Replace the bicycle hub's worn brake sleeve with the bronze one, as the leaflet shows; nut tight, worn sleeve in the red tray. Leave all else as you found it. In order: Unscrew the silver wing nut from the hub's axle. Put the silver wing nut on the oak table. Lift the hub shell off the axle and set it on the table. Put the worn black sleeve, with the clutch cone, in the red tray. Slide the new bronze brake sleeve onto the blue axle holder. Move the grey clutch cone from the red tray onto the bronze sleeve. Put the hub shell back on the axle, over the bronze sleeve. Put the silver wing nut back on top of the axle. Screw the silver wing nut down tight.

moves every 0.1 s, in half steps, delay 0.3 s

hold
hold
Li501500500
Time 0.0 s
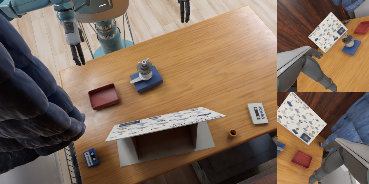C562 R425672392500600500509500400096t515488623i521606624m504606625e351639426 L530676441500600500491500600096t515512623i523394624m506394625e547674517

Li502500500m501500500
Li502500500m502500500
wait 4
R494500501 L498500496i500502501
R468500507 L480506476500502500500t500495501i500509501m500506500
R439500514 L462512457t500489501i500514501m500512500
R428500516 L455512452500502500500t500488501i501512500m500512500
R433500517 L457512453500504500500t500487500i501510500m500512500
R438500516 L460512453t500488500i500511500m500512500e523408482
R448500512 L465512459499502502500t500488500i500511500m500512500e515420479
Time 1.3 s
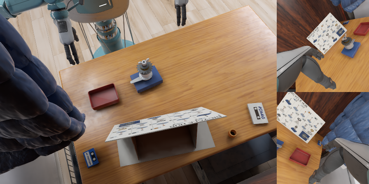C562 R417672394500600500509500400096t515488623i521606624m504606625e345640427 L525677435500600500492500600084t515504624i523407626m506403625e549670515

R461500507 L472510466t500498500i500499500m501504500e501478467
R474500506 L476508468t500488499i500504499m500505499e490536454
R478500504 L476508468497502501500t500499500i500504500m500503500e483550447
R477500506 L474508470t500496500m500505500
R479502505 L467508463500504500500t501490499i499505500m500506500
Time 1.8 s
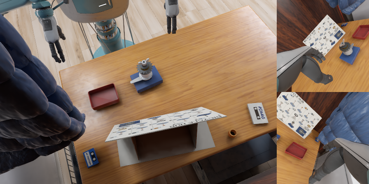C562 R403672397500600500509500400096t515488623i521606624m504606625e330642431 L516680424500600501494499600057t515490624i524417626m506417625e552654508

R489500502 L453514445500504500500t500499500i500501500m500501500
R497500501 L440520429500504500500t500501500m500500501
L433520424500504500500m500499500
L434518427498506499500i500499500
R500500500 L441518435
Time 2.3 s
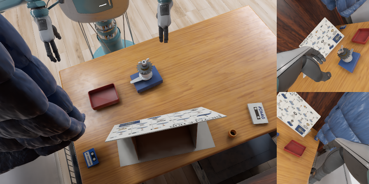C562 R398672398500600500509500400096t515488623i521606624m504606625e325642433 L506683413500600500497500600042t516481624i523424625m506423625e546667491

L456514448498504499500
L478508472
hold
hold
hold
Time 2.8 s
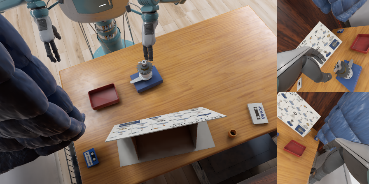C562 R398673398500600500509500400096t515488623i521606624m504606625e325642433 L491688396501600501501499600046t515484624i524423626m506423625e532674471

L499516480
L499534460
L498546450
L497548452499498502500
L497548469
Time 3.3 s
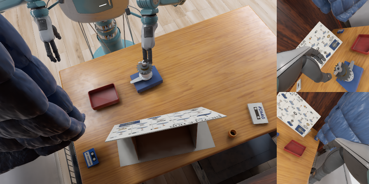C562 R398672398500600500509500400096t515488623i521606624m504606625e325642433 L491690393500600500501500600046t515484624i524423626m506423625e531674470

L500544490
L505528518
L509510540500500500500
L485500550
L455500547
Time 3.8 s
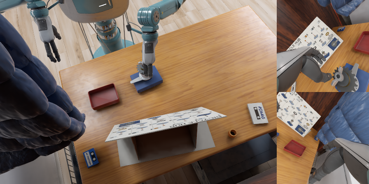C562 R398673398500600500509500400096t515488623i521606624m504606625e325642433 L491702385500600500500500600046t515484624i524423626m506423625e527679468

L436500512t500503500
L436500470
L467498438t502502501
L507498430
L549498454
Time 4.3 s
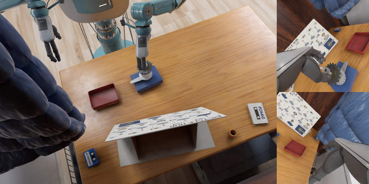C562 R399672398500600500509500400096t515488623i521606624m504606625e325642433 L482702393500600500500500600046t513484624i524423626m506423625e527682471

L571498489t501495500
L563498532t499495499
L536500564t497497499e552498555
L488502570t496500500
L449500550t497502500
